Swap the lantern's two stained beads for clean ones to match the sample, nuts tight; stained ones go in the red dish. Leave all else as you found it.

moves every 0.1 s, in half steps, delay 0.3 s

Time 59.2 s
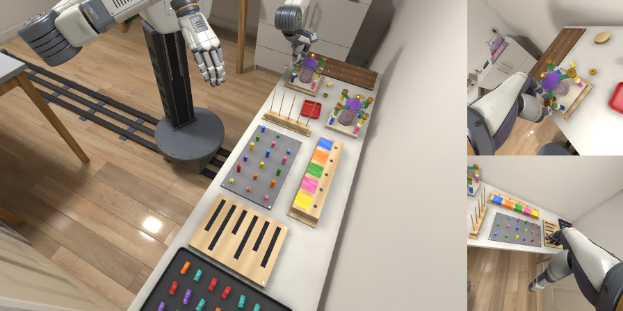C554 R485611404500600500560500420096t515488623i521606624m504606625r487607622l472604602e395588395 L570654478500600500423500436007t515469624i516438626m507455563r490457556l478458551e579583535

L500498500500568500500t500505500i500495499m500501503r500501502l500501502
L500498500498592501500t500503500m500501504r500501504l501502503
L501498502498606501500m500500506r500503505l501502506e502494600
L501496502497612500500m499500506r500501506l500501503
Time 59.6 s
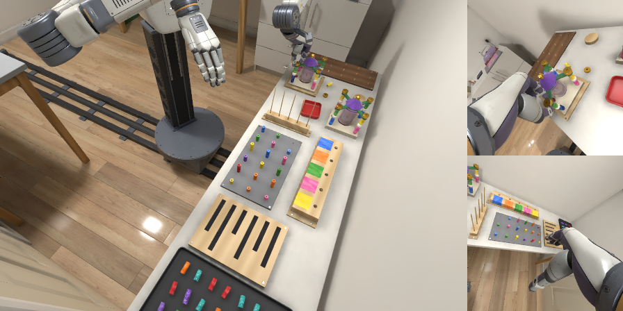C554 R485611404500600500560500420096t515488623i521606624m504606625r487607622l472604602e395587395 L570654478500600500411500455012t515472624i515435626m507455563r490457556l478458551e579581540

L498496501499614498500m499500506
L498498501499614498500m500500502r500500504l500500502e479520628
L500498500497606500500m500500502
L502498499498596501500m500500502
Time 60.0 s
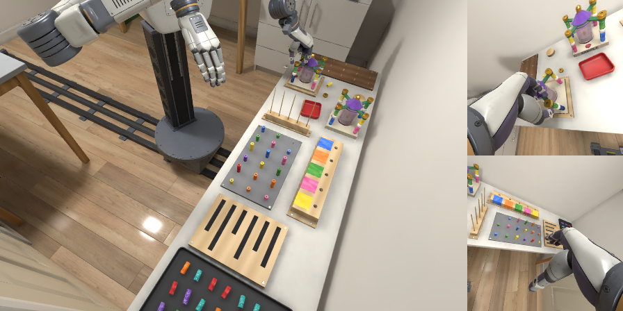C554 R485612404500600500560500420096t515488623i521606624m504606625r487607622l472604602e395588395 L570654478499600500404499530016t515474624i515431625m506456570r490460562l478460556e578582562

L503498500498590501500r500500501l500500502
L502500499498580501500m500500502
L502500499498572501500
L502498499498570501500
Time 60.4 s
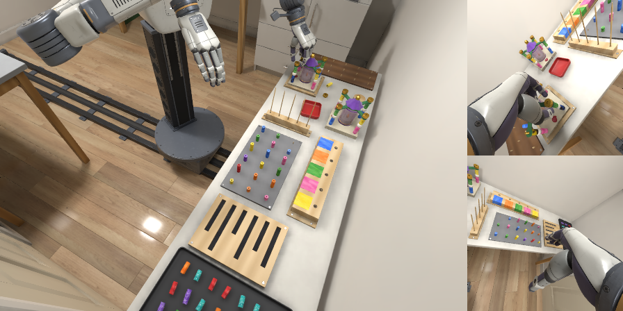C554 R485611404500600500560500420096t515488623i521606624m504606625r487607622l472604602e395588395 L569653479500600501450499586015t515474624i515431625m506456573r491460565l478460558e573586580

L503498500498570501500l501501500
L503500500497572500500
L502500499500574500500
L500500500500582500500
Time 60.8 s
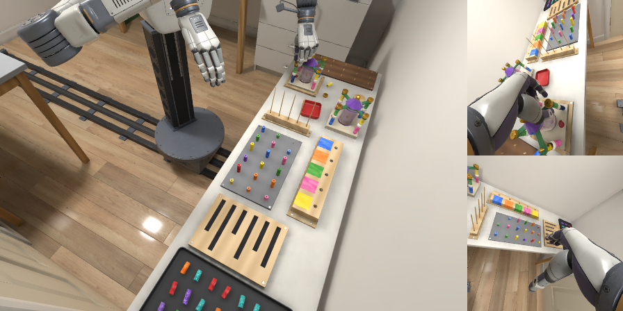C554 R485611404500600500560500420096t515488623i521606624m504606625r487607622l472604602e395588395 L569653479500600501501499600015t515474624i515431625m506457574r490460566l478460559e572587582

L499500498498592501500
L499500498498600501500
L499500498500606500500
L499500498500612500500e518492400
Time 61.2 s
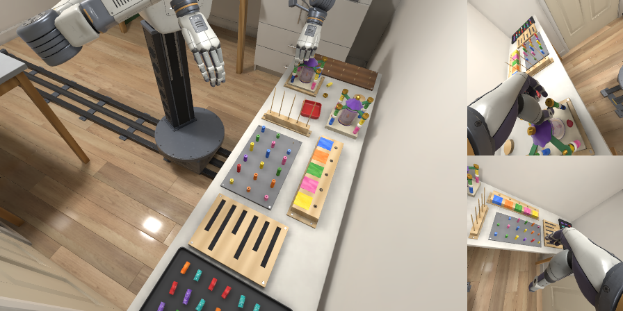C554 R485611404500600500560500420096t515488623i521606624m504606625r487607622l472604602e395588395 L570653479500600501554499584015t515474624i515431625m506457574r491460566l479461559e576586574

L499502498500614500500
L500502500500614500500
L500504500502614499500e499492404
L500504500500614497500
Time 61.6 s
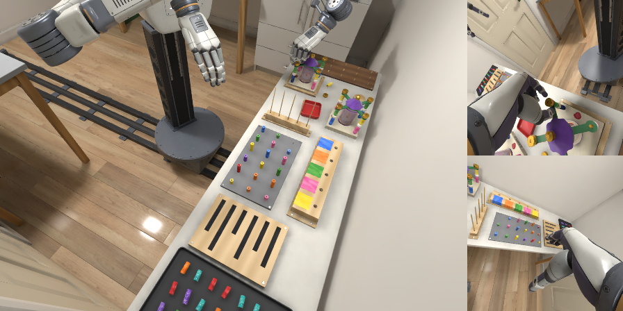C554 R485611404500600500560500420096t515488623i521606624m504606625r487607622l472604602e395588395 L570653478500600500599500512015t515474624i515431625m506457574r491460566l479461559e580585554

L500504500500614497500e491488421
L501504502502604499500
L501502502502586499500
L501502502502558499500
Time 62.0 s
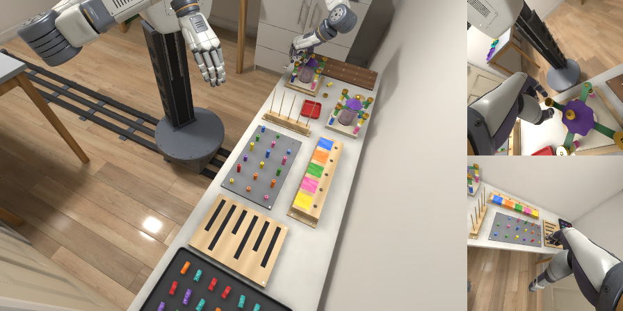C554 R485612404500600500560500420096t515488623i521606624m504606625r487607622l472604602e395588395 L570654478499600499583500444015t515474624i515431625m506457574r491460566l479461559e579584536

L501502502499528498500
hold
L502500499
hold
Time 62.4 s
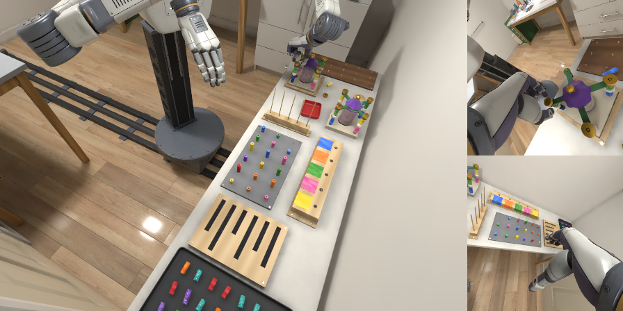C554 R485611404500600500560500420096t515488623i521606624m504606625r487607622l472604602e395588395 L570654479499600500543500410015t515474624i515431625m506457574r491460566l479461559e578584530

Lt500495500i499503500
Li500509500
Lt500495500i500504500
Lt500496500i500505500
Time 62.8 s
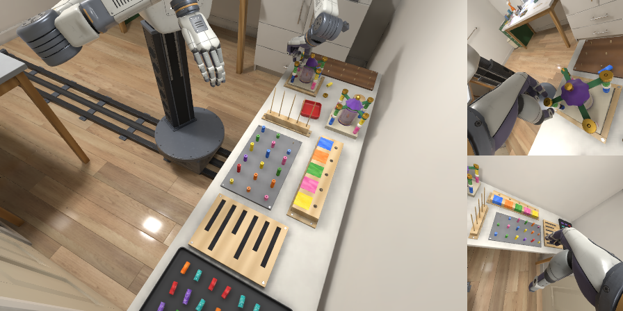C554 R485611404500600500560500420096t515488623i521606624m504606625r487607622l472604602e395588395 L570654478500600499541500409015t515474624i515431625m506457574r491460566l479461559e578584530

Lt500499499i500503499
Lt500494498i501509498m500500499r499500499l500499499
Lt501488496i502515495m500500497r500500497l500500497
Lt502485495i503517494
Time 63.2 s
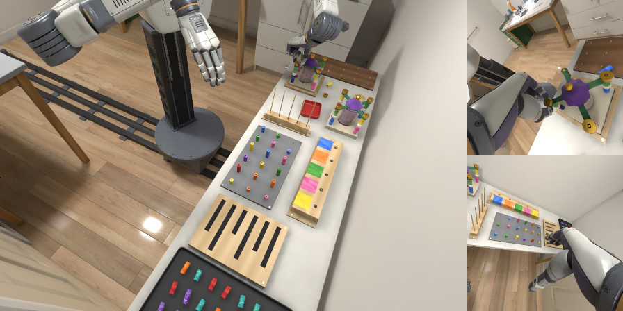C554 R485611404500600500560500420096t515488623i521606624m504606625r487607622l472604602e395588395 L570654478500600500542500409007t515469624i515436625m506456574r490460566l479461559e578584531

L500500500500498500500m500500497r500500497l501500497
L500500500500478500500t502485495m500500497r500500497e501496504
L500500500500454500500m500500497l501499498
L500500500500424500500i502516495m500500497r500500497l500500498
L500500500500402500500e508508549
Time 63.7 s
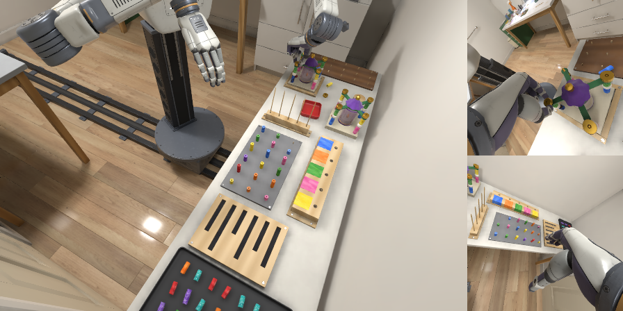C554 R485611404500600500560500420096t515488623i521606624m504606625r487607622l472604602e395588395 L570654478500600500547500412006t515468624i516438625m506456570r490460562l479461556e578583531

L502500499501388502500m500500497r500499497l500500498
L500498500500386500500
L500500500498386501500m500500497l500499498e503506594
L500500500498384501500m500500497r499499498
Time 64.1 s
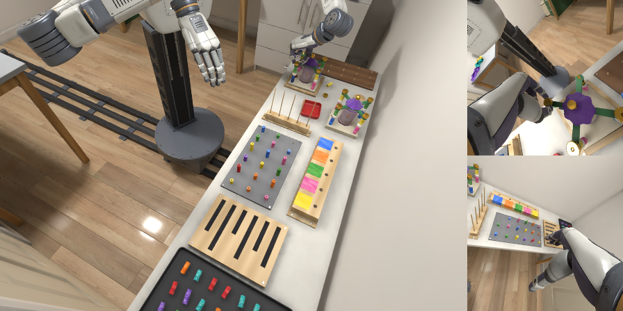C554 R485612404500600500560500420096t515488623i521606624m504606625r487607622l472604602e395588395 L570654478500600500591500458006t515468624i515438625m507456567r491460559l479461553e580585540

L500500500500386500500
L500500500500386500500e482500603
L500500500500394500500m500499499r500498499l500499500
L500500500500400500500
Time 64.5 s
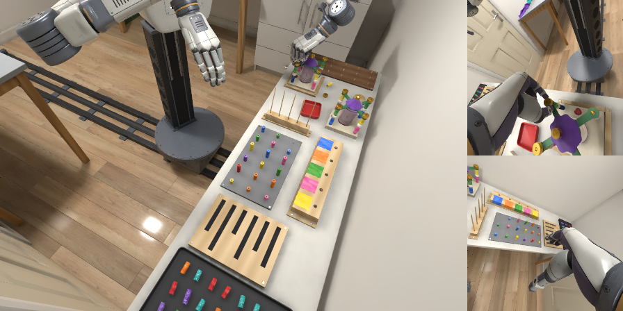C554 R485611404500600500560500420096t515488623i521606624m504606625r487607622l472604602e395587395 L570654478500600501592500539006t515468624i515438625m507456563r490459556l479460551e579586561

L500500500500408500500
L500500500497418500500
L500500500498426501500
L500500500500428500500
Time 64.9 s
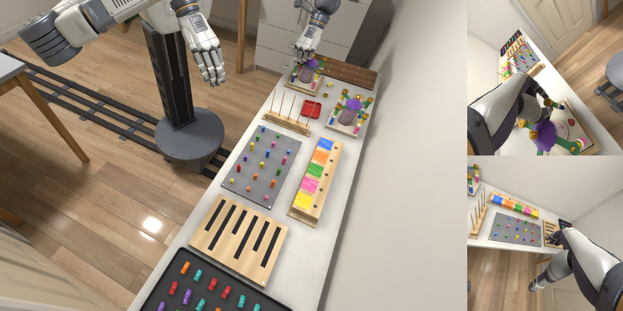C554 R485611404500600500560500420096t515488623i521606624m504606625r487607622l472604602e395588395 L570654479500600501543499590006t515468624i515438625m507455562r490457556l478459551e574587577

L500500500500428500500
L500500500500428500500
L500500500500426500500
L500500500502420499500
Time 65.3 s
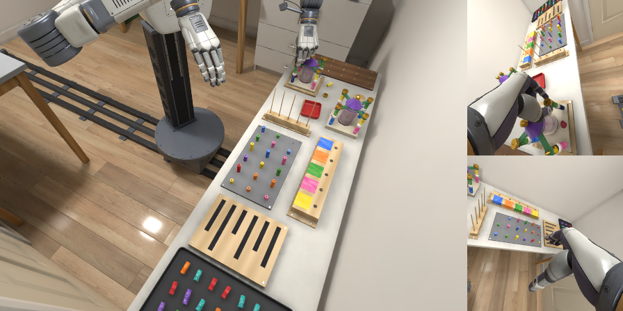C554 R485611404500600500560500420096t515488623i521606624m504606625r487607622l472604602e395588395 L570654479500600500492500600006t515468624i515438625m507455562r490457556l478459551e572588583

L502500499500414500500
L502500499500406500500
L502500499501396502500
L502500499503386500500
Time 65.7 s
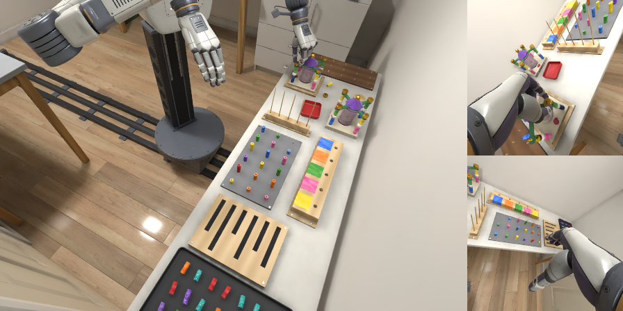C554 R485611404500600500560500420096t515488623i521606624m504606625r487607622l472604602e395588395 L569654479500600500440500580006t515468624i515438625m507455562r490457556l478459551e574588578

L502500499503382500500e519490366
L502500499504384499500
L500500500504384499500
L500500500503396500500e497498411
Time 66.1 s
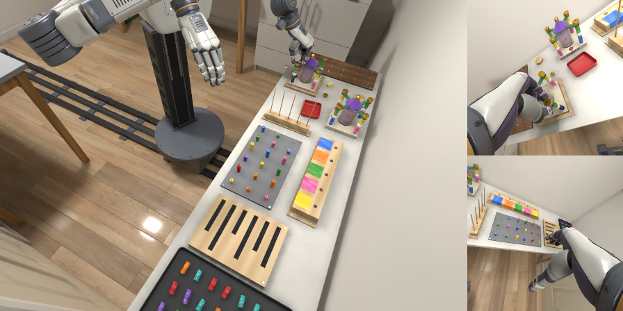C554 R485611404500600500560500420096t515488623i521606624m504606625r487607622l472604602e395588395 L570654478499600499401499515006t515468624i515438625m507455562r490457556l478459551e579587556

L500500500503416500500e492474428
L500500500503444500500e492468451
L500500500503472500500
hold
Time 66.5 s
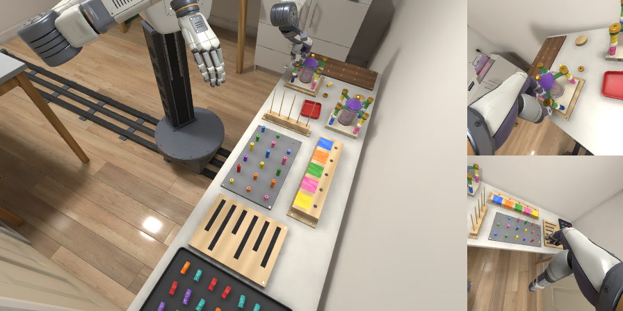C554 R485612404500600500560500420096t515488623i521606624m504606625r487607622l472604602e395588395 L570654478500600499416499445007t514468624i515438625m507455562r490457556l478459551e579585538

hold
L500500500500506500500t503488497i502512496
L500500500500516500500t501496499i501504499
L500498500500532500500t500501500i500499500
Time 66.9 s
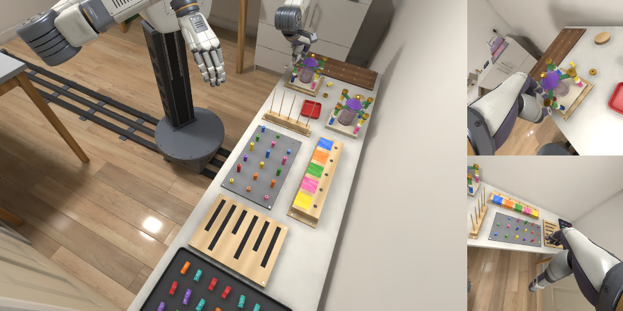C554 R485611404500600500560500420096t515488623i521606624m504606625r487607622l472604602e395587395 L570654478500600500424500435006t514468624i515438625m507455562r490457556l478459551e579583534

L500498500498552501500t500503500i500497500
L500498500498578501500t499504500i500497500e503488556
L501498502500600500500
L500496503500610500500t500501500i500498500m500501502r500501502l500500502
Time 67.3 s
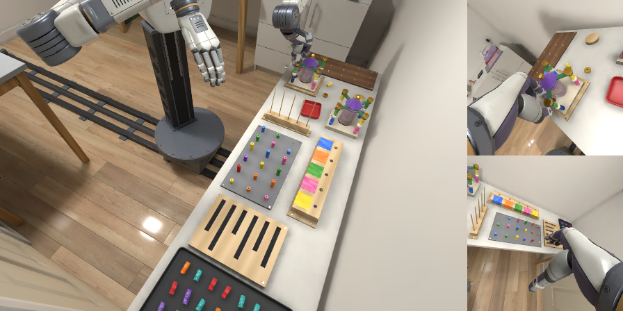C554 R485612404500600500560500420096t515488623i521606624m504606625r487607622l472604602e395587395 L570654478500600500411500454010t515470624i515436625m507455562r490457556l478459551e579582538

L498496501500612500500t500501500m500501506r500502504e493506617
L500498500497614500500i500498500r500503505l501502505
L500498500497612500500m500500506r500501506l500501503
L501498502497602500500r500500504l501502504
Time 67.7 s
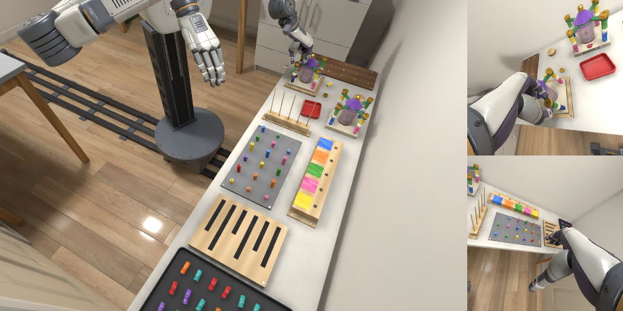C554 R485611404500600500560500420096t515488623i521606624m504606625r487607622l472604602e395588395 L570653478499600501404499527013t514473624i515434625m507456565r490458558l478459553e579582558

L501498502498594501500r500499503l501501503e473514577
L500500500498586501500m500500502r500500502
L502500499498578501500m499500502r500500502l500500502
L503500500498572501500m499500502
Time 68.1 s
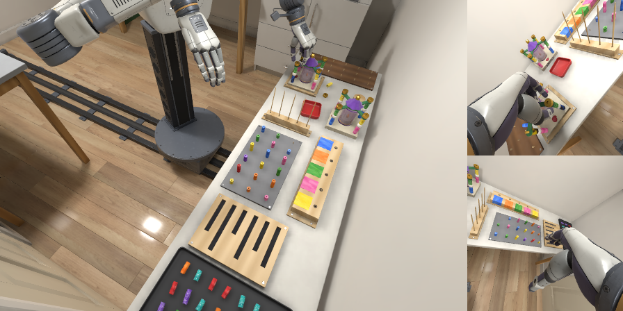C554 R485611404500600500560500420096t515488623i521606624m504606625r487607622l472604602e395588395 L569653479500600501448499585014t514473624i515432625m507456570r490459564l479461557e574586579

L504500499498570501500m500500502r500501501
L502500499500570500500m500500502
L502500499499574498500m500500502
L500500500500576500500
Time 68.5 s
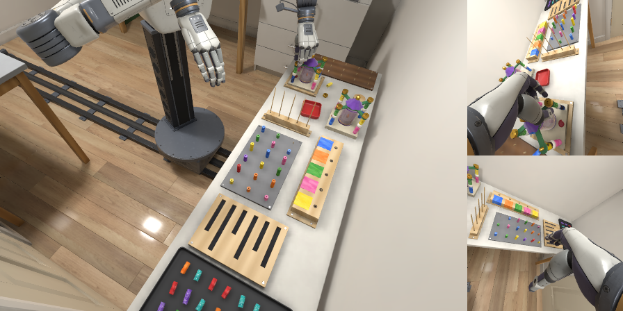C554 R485611404500600500560500420096t515488623i521606624m504606625r487607622l472604602e395588395 L570653479499600500499500600014t514474624i515432625m506457572r490459566l479461559e572587583

L499500498498586501500
L499500498498594501500
L499500498500604500500
L499500498500610500500
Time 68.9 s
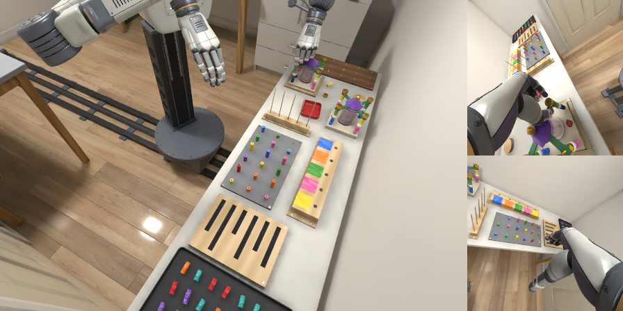C554 R485611404500600500560500420096t515488623i521606624m504606625r487607622l472604602e395588395 L570653479500600501552500585014t514474624i515432625m506457574r490460566l479461559e575586576

L499500498500614500500
L500502500500614500500e510496396
L500502500500614500500
L500502500500614500500e497490406
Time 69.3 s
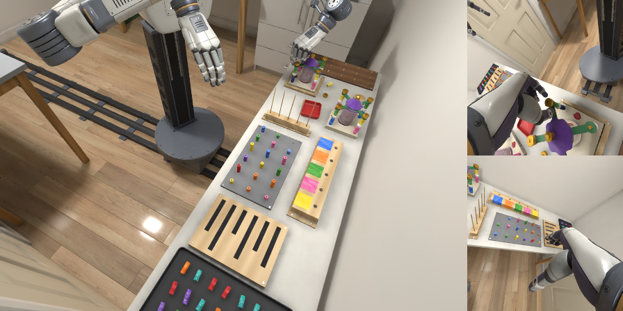C554 R485611404500600500560500420096t515488623i521606624m504606625r487607622l472604602e395588395 L570653478500600500597500524014t514474624i515432625m506457574r490460566l479461559e579586558

L500504500500614497500
L501504502500612497500
L501504502500598497500e491490443
L501502502500578497500
